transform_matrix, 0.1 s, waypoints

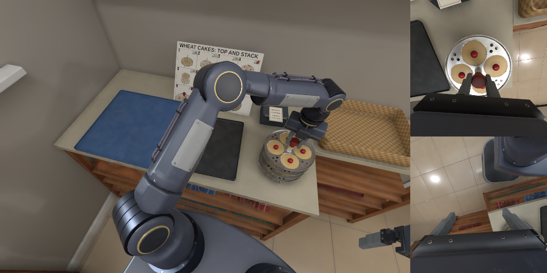R 243 -315 266, 0 0 -100, 0 100 0, 110. L 526 -80 172, 0 0 -100, -6 -100 0, 30. Base. Head 27 54. Camera 37 32 739, 52 27 -81, 45 -89 0
right matrix: -1.000 0.000 -0.003 0.243 0.000 1.000 0.001 -0.315 0.003 0.001 -1.000 0.266; gripper: 0.110
left matrix: 0.998 -0.057 -0.003 0.526 -0.057 -0.998 0.000 -0.080 -0.003 0.000 -1.000 0.172; gripper: 0.030
base: 0.000 0.000 0.000
head: 0.471 0.942

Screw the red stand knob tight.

right matrix: -1.000 0.000 -0.001 0.243 0.000 1.000 0.001 -0.316 0.001 0.001 -1.000 0.266
left matrix: 0.998 -0.063 -0.002 0.526 -0.063 -0.998 0.000 -0.080 -0.002 0.000 -1.000 0.172; gripper: 0.046
head: 0.462 0.942
